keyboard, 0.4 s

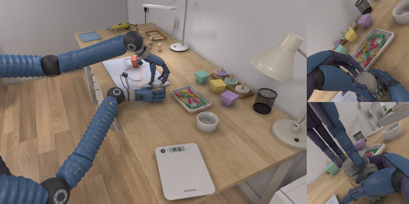R 22 640 978, 56 20 81, 82 -1 -57, 42, tips 13 14 147, 23 75 141, 6 67 142, -11 78 138. L 11 579 939, -1 100 0, -96 -1 -27, 47, tips 15 -15 145, 25 -77 143, 6 -78 143, -10 -67 137. Camera 680, 0 60 80, 100 0 0

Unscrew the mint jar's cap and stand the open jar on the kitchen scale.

R> w1 x17 thumb 1 -1 1 L> d1 s1 q37 x15 ring 0 -7 3
